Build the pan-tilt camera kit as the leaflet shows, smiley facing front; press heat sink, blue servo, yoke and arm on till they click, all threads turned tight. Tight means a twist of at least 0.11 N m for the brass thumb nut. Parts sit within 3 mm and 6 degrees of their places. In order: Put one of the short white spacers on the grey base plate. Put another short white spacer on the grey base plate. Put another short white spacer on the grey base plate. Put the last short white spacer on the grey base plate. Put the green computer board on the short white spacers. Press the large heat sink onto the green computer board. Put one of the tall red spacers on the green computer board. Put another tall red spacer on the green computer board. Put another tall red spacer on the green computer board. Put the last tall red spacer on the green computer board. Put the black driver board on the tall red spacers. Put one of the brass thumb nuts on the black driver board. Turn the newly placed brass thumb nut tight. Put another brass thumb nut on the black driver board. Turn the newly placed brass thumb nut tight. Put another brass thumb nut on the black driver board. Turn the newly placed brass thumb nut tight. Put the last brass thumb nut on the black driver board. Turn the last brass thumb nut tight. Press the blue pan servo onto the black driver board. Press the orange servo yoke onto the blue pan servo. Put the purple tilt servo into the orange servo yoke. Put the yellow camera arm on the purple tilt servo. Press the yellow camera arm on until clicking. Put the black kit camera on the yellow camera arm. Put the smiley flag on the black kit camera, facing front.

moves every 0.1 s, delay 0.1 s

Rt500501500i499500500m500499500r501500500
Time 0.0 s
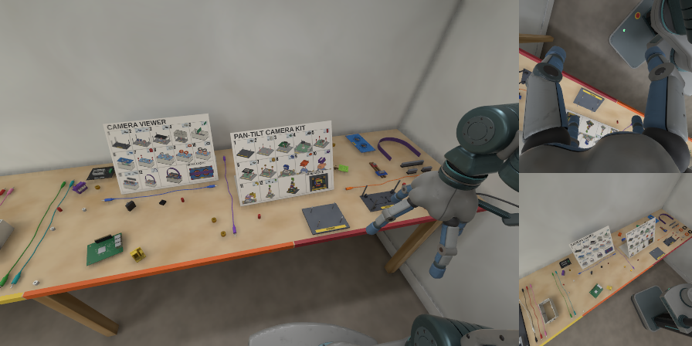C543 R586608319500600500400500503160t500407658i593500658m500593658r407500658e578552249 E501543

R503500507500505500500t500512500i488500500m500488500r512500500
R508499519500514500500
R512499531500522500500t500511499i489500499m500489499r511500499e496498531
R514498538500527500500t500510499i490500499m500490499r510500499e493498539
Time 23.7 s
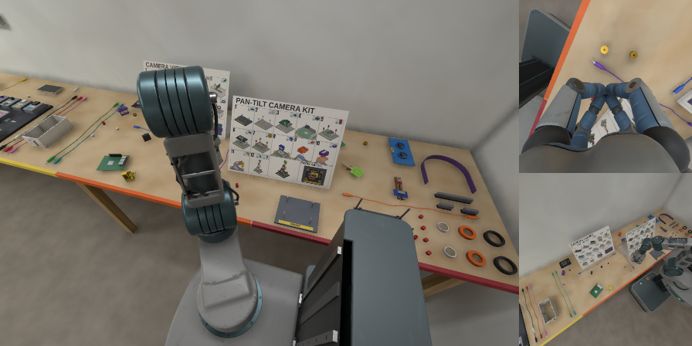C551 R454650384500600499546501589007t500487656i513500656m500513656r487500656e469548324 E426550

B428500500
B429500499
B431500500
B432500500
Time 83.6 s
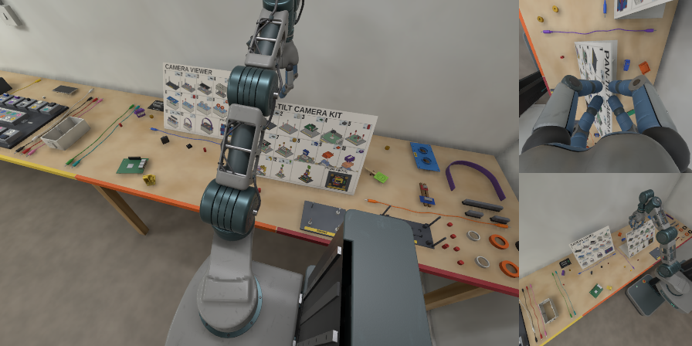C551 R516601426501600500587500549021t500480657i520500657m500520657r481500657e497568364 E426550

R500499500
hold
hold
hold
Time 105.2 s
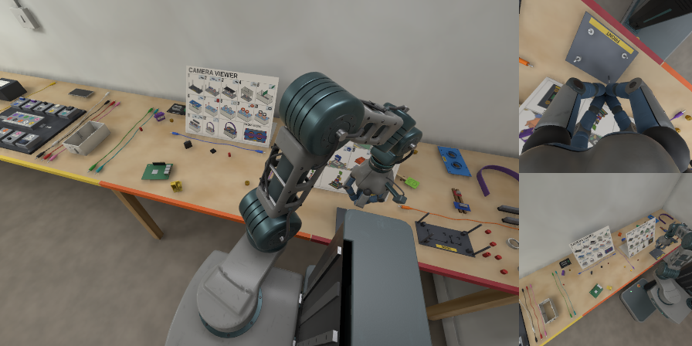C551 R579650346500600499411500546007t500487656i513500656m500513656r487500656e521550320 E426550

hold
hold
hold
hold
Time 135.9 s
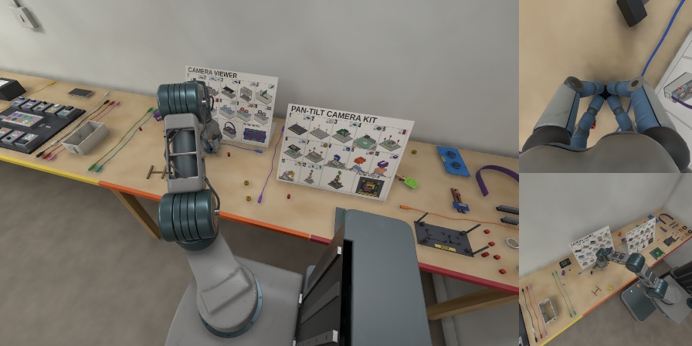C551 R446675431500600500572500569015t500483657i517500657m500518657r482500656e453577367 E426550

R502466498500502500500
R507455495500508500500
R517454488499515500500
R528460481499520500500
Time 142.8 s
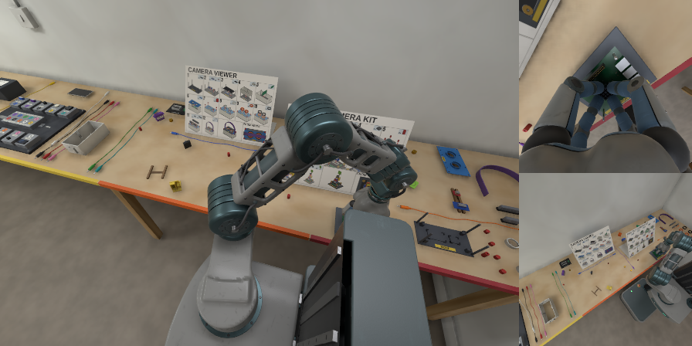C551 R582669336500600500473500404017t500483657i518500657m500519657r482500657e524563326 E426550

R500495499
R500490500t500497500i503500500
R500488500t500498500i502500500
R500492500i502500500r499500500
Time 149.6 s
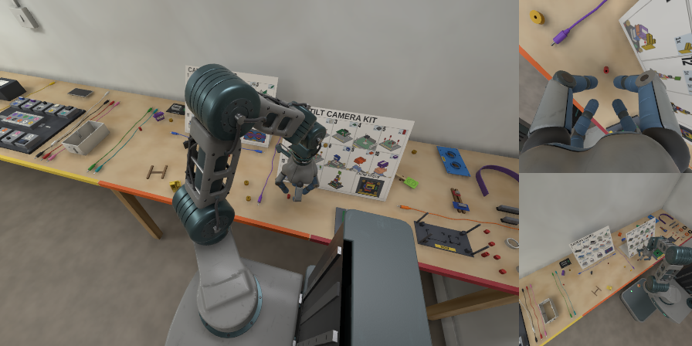C551 R531661362500600500600500495044t500469657i532500657m500531657r468500657e485552329 E426550

hold
hold
R501500500
hold
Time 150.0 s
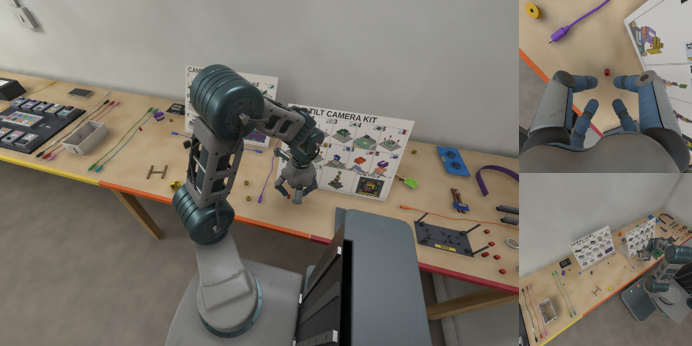C551 R531664362500600500600500498044t500469657i532500657m500531657r468500657e486552330 E426550

hold
hold
R495506506t500512500i488500500m500488500r511500500
R491513512
R491518513499500500500t500512500i488500500m500488500r511500500
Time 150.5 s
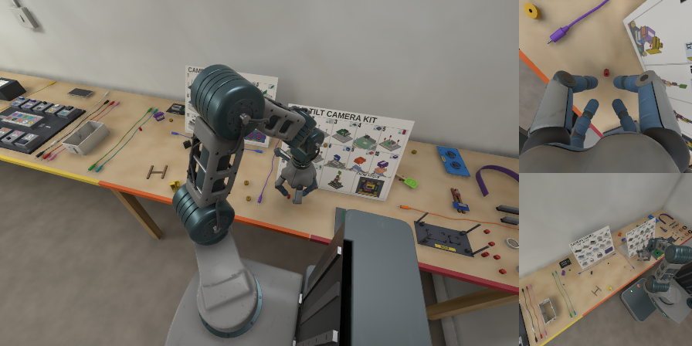C550 R530666364500600500600500498033t500475658i527500658m500527658r473500657e487553332 E426550

R493520509i489500500m500489500r512500500
R497518504t500505500i495500500m500495500r505500500
R498514501t500505500i495500500m500495500r505500500
R499507500t500503499i497500499m500497499r502500499
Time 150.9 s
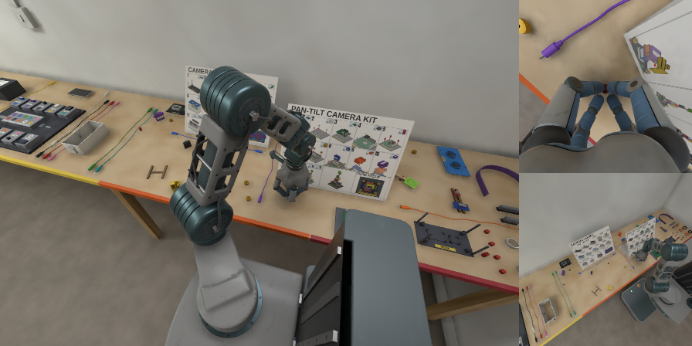C551 R528672367500600499600500498013t500483658i516500658m500516658r484500657e489555335 E426550

R500502500t500505497i492500496m500492496r508500496
Rt500502499i498500499m500498499r502500499
Rt500504498i494500497m500494497r505500497
R500500500t500506498i492500496m500492496r507500497
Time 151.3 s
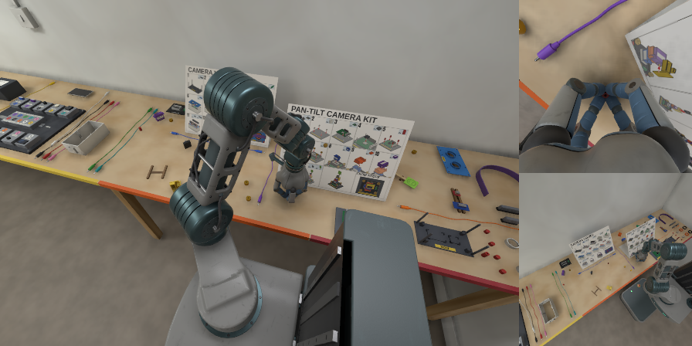C551 R528674367500600500600500498008t500486657i514500657m500514657r486500656e490556336 E426550

Rm500491496
Rt500505498
hold
hold
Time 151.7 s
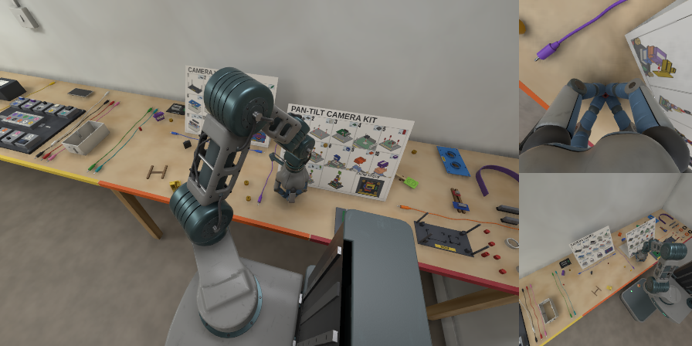C551 R528674367500600500600500498007t500487657i513500657m500513657r487500656e490556336 E426550

R500487500
R501474499500501500500
R505461496500505500500
R511455491500511500500
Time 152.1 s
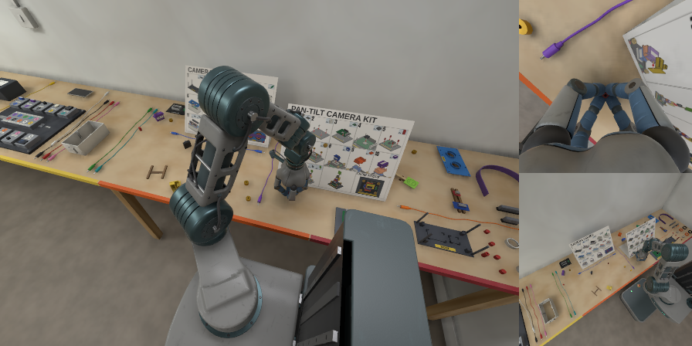C551 R528667367500600500600500497007t500487657i513500657m500513657r487500656e486553332 E426550

R521458483500518500500
R531467475500523501500
R539480468500525501500
R543491465500525500500
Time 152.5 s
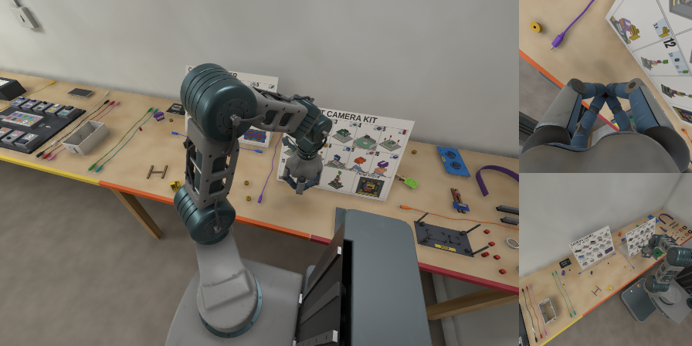C551 R538651359500600500595500470007t500487657i513500657m500513657r487500656e485550326 E426550

R544497464499525500500
R544500464499525500500
R544501464500525500500
R542503464500525500500
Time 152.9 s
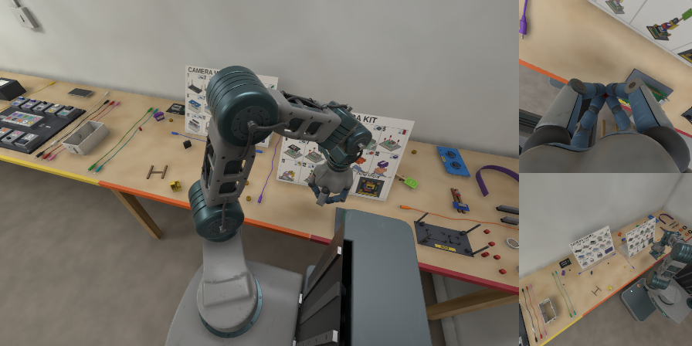C551 R556650344500600500579500438007t500487657i513500657m500513657r487500656e497551324 E426550

R537508469500522500500
R531513475500519499500
R518518485500515499500
R507519494499511499500
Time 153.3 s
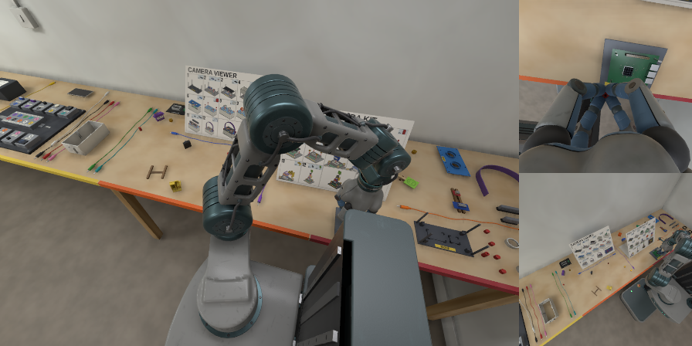C551 R571654332500600501556501417007t500487657i513500657m500513657r487500656e509554322 E426550

R501513500499506500500
R500505501
hold
hold
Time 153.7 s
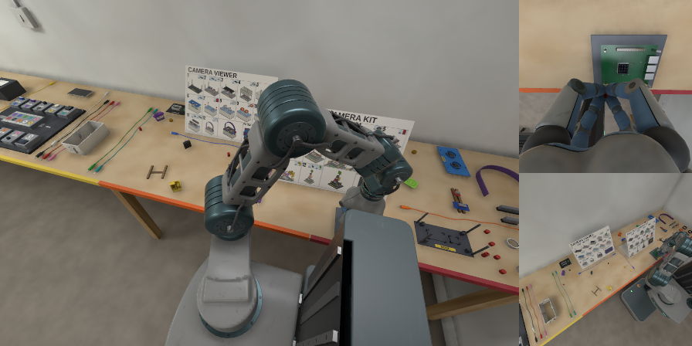C551 R571659331499600500549500413007t500487657i513500657m500513657r487500656e511555323 E426550

hold
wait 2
R499501500
R499503500
R499505500501500499500
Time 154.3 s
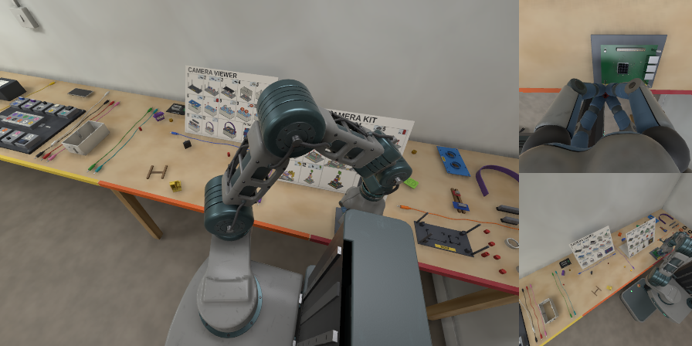C551 R571659331500600500549500413007t500487657i513500657m500513657r487500656e511555323 E426550

R499506500
R499505500
R500505500
R500505500
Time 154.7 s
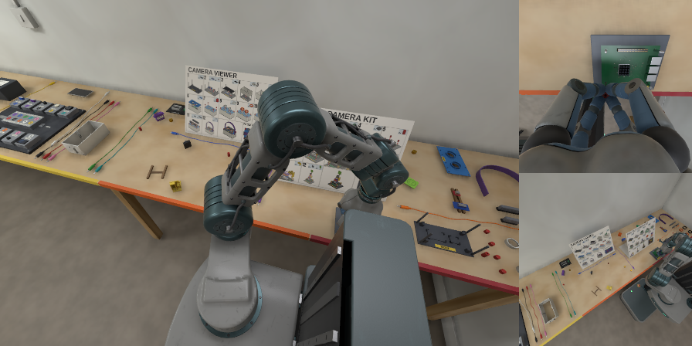C551 R571661331500600501549500413007t500487657i513500657m500513657r487500656e512555323 E426550

R500504500
R500504500
R500505500
R500505500
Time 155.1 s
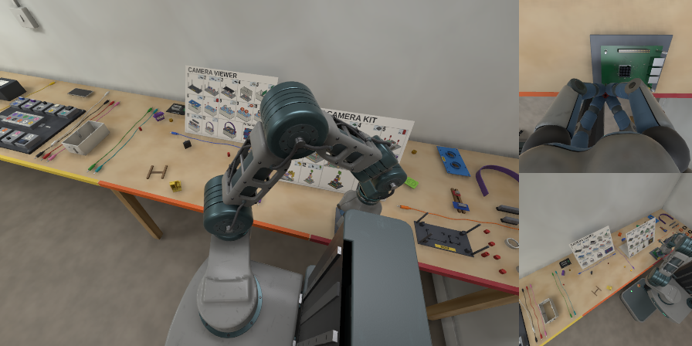C551 R571663331500600501549500413007t500487657i513500657m500513657r487500656e513556323 E426550

R500504500
R500504500
R500505500
R500505500
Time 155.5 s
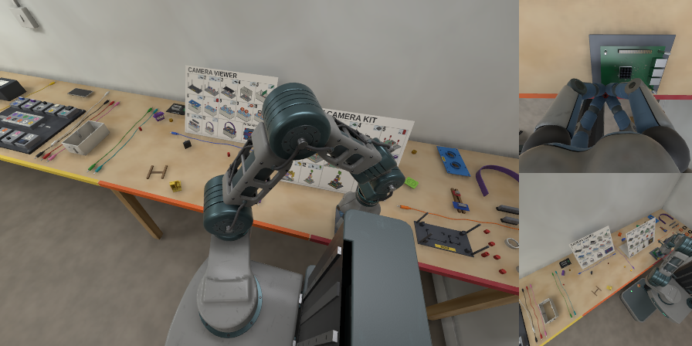C551 R571665331500600501549500413007t500487657i513500657m500513657r487500656e514557323 E426550

R500505500
R500504500i493500497r507500496
R500504500
R499505500
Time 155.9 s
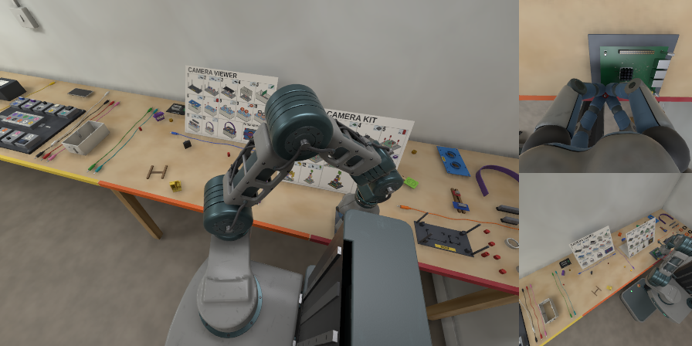C551 R571667331500600501549500413007t500487657i513500657m500513657r487500656e515557323 E426550

R499505500
R500505500
R500505500
hold
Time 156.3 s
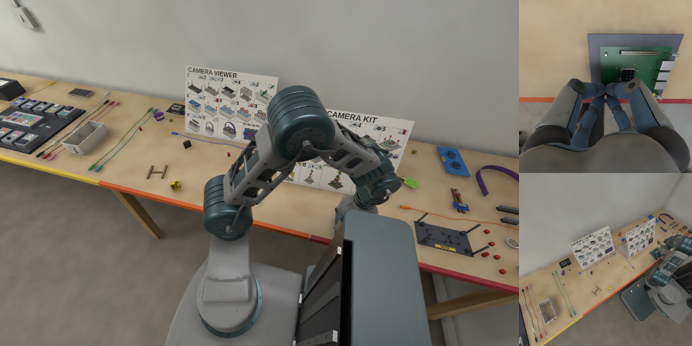C551 R571669331500600501549500413007t500487657i513500657m500513657r487500656e516558323 E426550

R500500500
hold
R500500500
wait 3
Rt500504499i495500498m500493497r505500498
Rt500501499i498500499m500498499r502500499
Rt500499500i501500500m500501500r499500500
Rt500497500i503500500m500503500r497500500
Rt500495500i505500500m500505500r495500500
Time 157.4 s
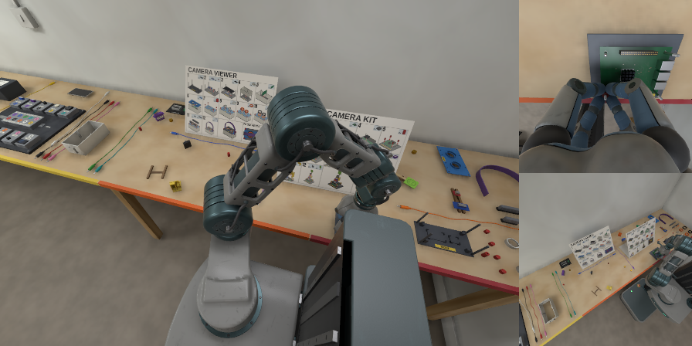C551 R571669331500600501549500413009t500486657i514500657m500514657r486500656e516558323 E426550

hold
Rt500497500r498500500
Rt500498500i502500500m500502500r499500501
R500499500r499500501
R500493500m500501500
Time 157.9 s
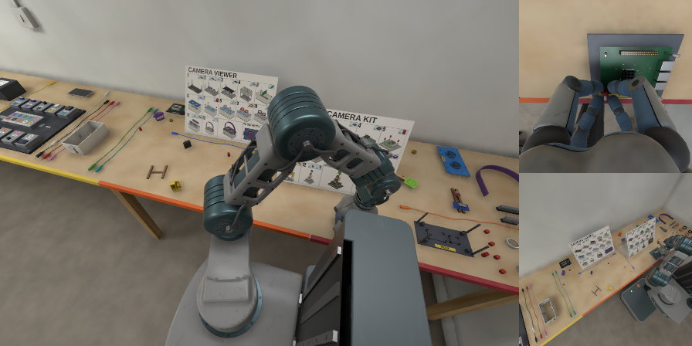C551 R571669331500600501549500413019t500481657i519500657m500519657r481500657e516558323 E426550

R500486500i501500500r499500500
R500480500r499500500
R500478500
R500485500
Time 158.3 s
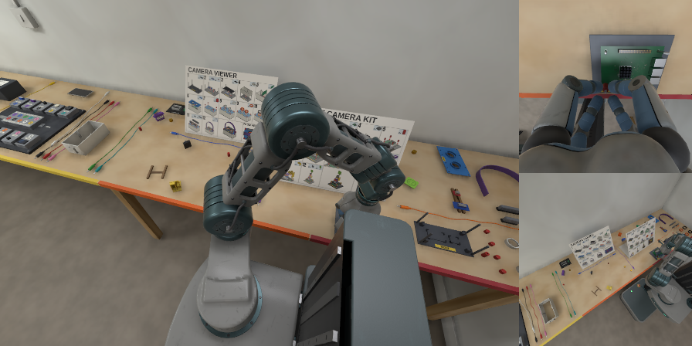C551 R571662331501600501549500413020t500481657i520500657m500520657r480500657e512556323 E426550

R500494500
hold
hold
R496489503500497500500t500488500i512500500m500512500r488500500
R490479509500494500500
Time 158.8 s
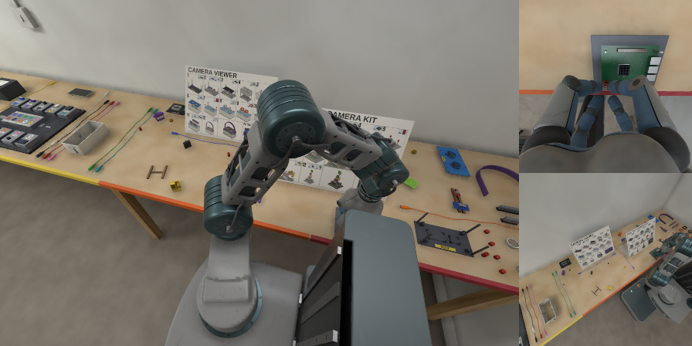C551 R571660331500600501550500413021t500480657i520500657m500520657r480500657e510555323 E426550

R479476519500490500500
R469480528500488500500
R462486534500487500500
R459493536499486501500
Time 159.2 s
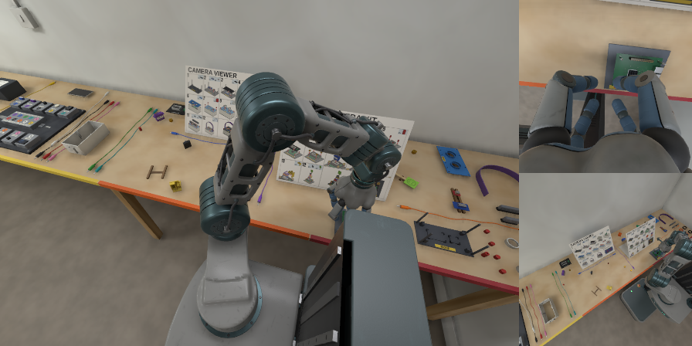C551 R563652338501600501560500420043t500469657i531500657m500531657r469500657e501552324 E426550

R459498536499486501500
R458500537500486500500
R458500537501486500500
R458500537500486501500
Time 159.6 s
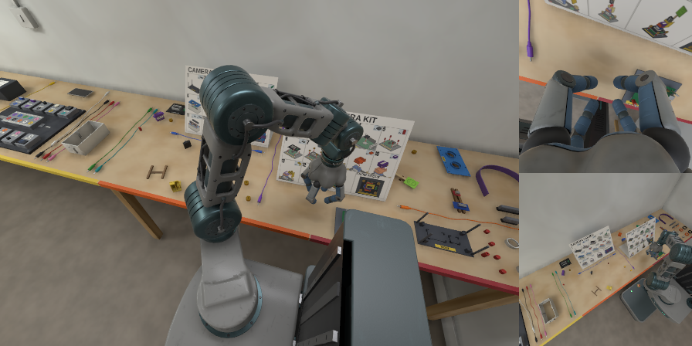C551 R546650354501600500575500434044t500469657i532500657m500531657r468500657e488551326 E426550

R459500537500486501500
R458499537500486500500
R458499537500486500500
R458500537500486500500
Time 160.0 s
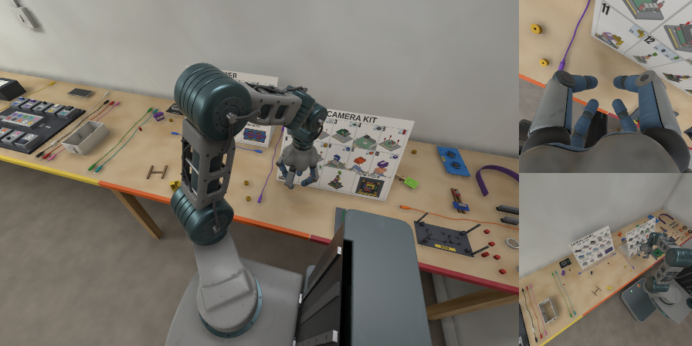C551 R526650371500600500588500453044t500469657i532500657m500531657r468500657e478551329 E426550

R459501537501486501500
R458500537501486501500
R458500537500486500500
R459500537500486500500
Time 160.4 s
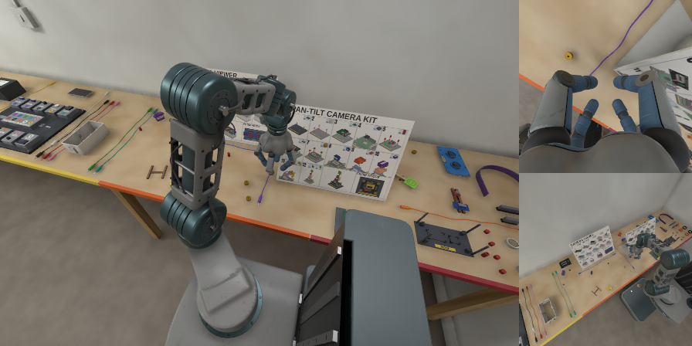C551 R509650387500600500596500472044t500469657i532500657m500531657r468500657e473552334 E426550

R459500537501486500500
R458500537501486501500
R458500537501486501500
R459500537500486500500
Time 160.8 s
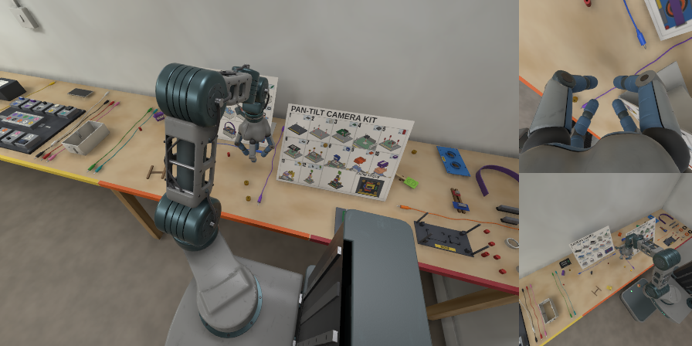C551 R491650403500600500600500492044t500469657i532500657m500531657r468500657e469556342 E426550

R459504536500486500500
R461509534501486500500
R470519527501487500500
R481526518501489501500
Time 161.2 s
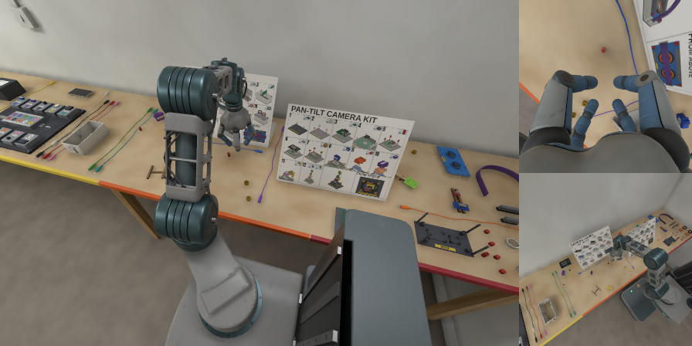C551 R476651416500600499600500510044t500469657i532500657m500531657r468500657e465560350 E426550

R491528509501492501500
R498523503501494500500
R500514499
hold
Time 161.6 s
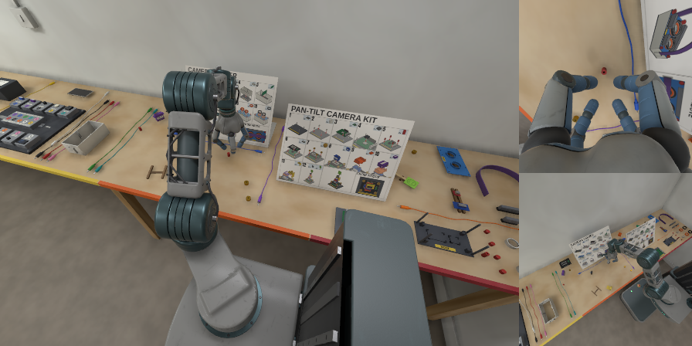C551 R471662421500600500597500523044t500469657i532500657m500531657r468500657e464565357 E426550

hold
hold
hold
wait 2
R493506503t500511500i489500500m500488500r512500500
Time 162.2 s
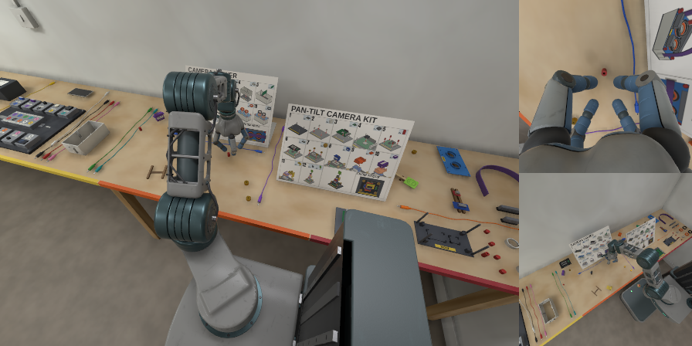C551 R471663421500600500597500523044t500469657i532500657m500531657r468500657e464566357 E426550

R487513506
R485519507t500512500i488500500m500488500r512500500
R490521505500500501500t500511500i488500500m500489500r511500500
R495519502t500502499i496500498m500496498r504500498
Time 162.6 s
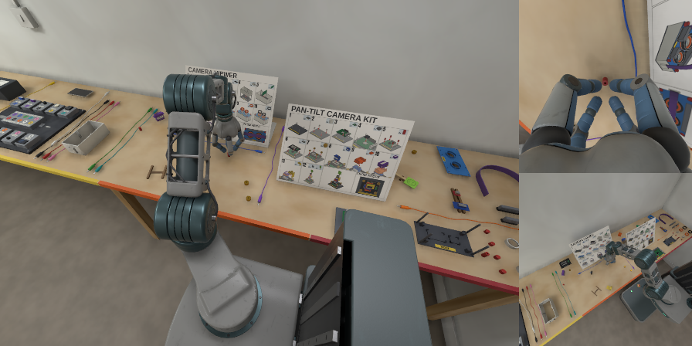C551 R467669423500600500597500523020t500481657i521500657m500520658r480500658e462570361 E426550

R498514500t500504500i496500500m500496500r504500500
R499508500t500502499i497500499m500497499r503500499
Rt500506498i493500497m500492497r507500497
Rt500501500i499500500m500499500r501500500
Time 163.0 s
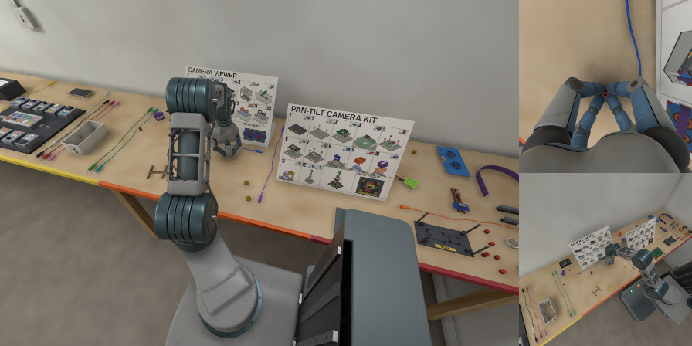C551 R466674424499600500597501523010t500486657i515500657m500514657r485500657e462571362 E426550

Rt500502499i497500498m500496498r504500498
Rt500504498i494500497m500493496r507500497
hold
hold
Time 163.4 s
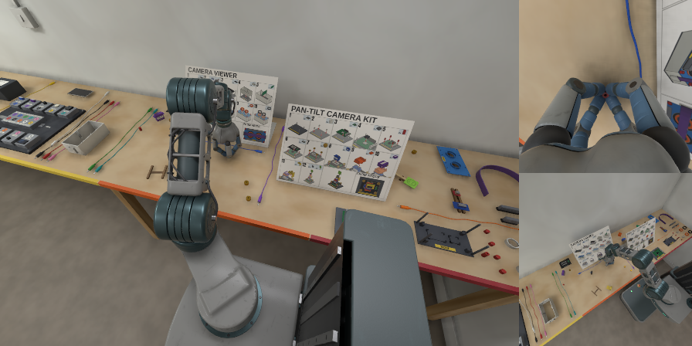C551 R466674424499600500597501523007t500487656i514500656m500513656r487500656e462571362 E426550

Rm500494497r506500497
hold
hold
R500488500
R501474499500499500500
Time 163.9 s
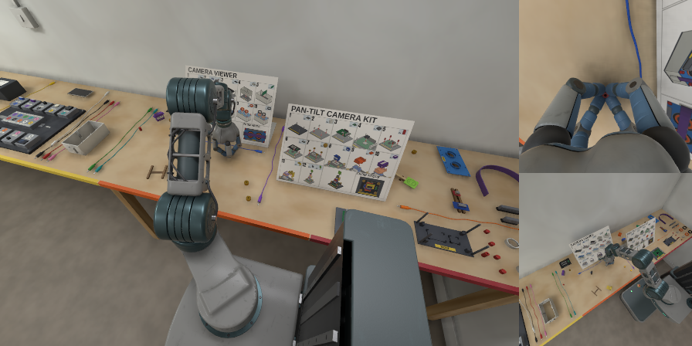C551 R466673423499600500597501523007t500487656i513500656m500513656r487500656e462571362 E426550

R504461497500496500500
R508455494500492500500
R514452490499487500500
R520453486499483500500
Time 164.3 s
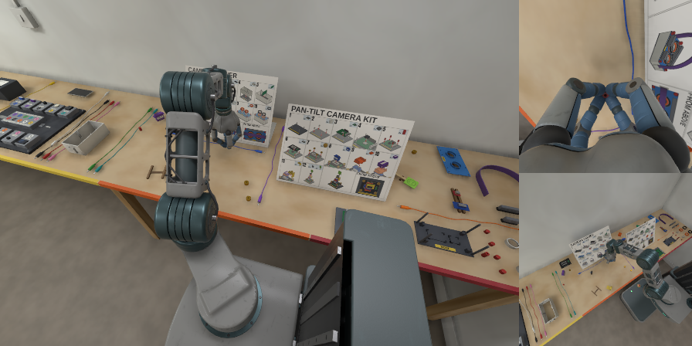C551 R469655421499600500594501534007t500487656i513500656m500513656r487500656e463563354 E426550

R529460481500482500500
R536470476500482500500
R542482472499482500500
R544491470499481499500
